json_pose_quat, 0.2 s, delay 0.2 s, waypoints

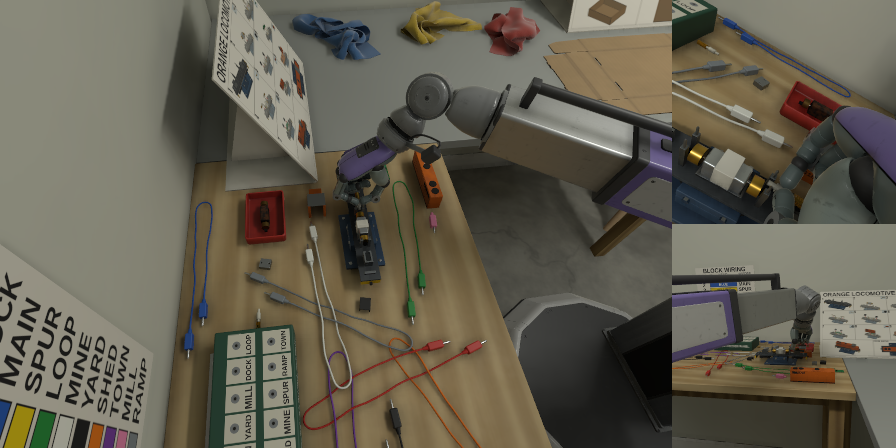R 699 -290 49, 1 23 -97, 100 -4 0, 0, tips 18 39 103, 20 54 103, 7 32 72, -8 29 66, -17 31 59. Base. Camera 804 128 625, -8 -55 -83, -99 14 0
{"arm": {"position": [0.699, -0.290, 0.049], "rotation": [0.078, -0.715, -0.690, -0.083], "gripper": 0.000, "thumb": [0.018, 0.039, 0.103], "index": [0.020, 0.054, 0.103], "middle": [0.007, 0.032, 0.072], "ring": [-0.008, 0.029, 0.066], "little": [-0.017, 0.031, 0.059]}, "base": [0.000, 0.000, 0.000]}

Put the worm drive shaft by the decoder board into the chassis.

{"arm": {"position": [0.699, -0.291, 0.039], "rotation": [0.077, -0.715, -0.690, -0.082], "thumb": [0.018, 0.042, 0.101], "index": [0.020, 0.052, 0.101], "middle": [0.007, 0.032, 0.073], "ring": [-0.008, 0.029, 0.064]}}
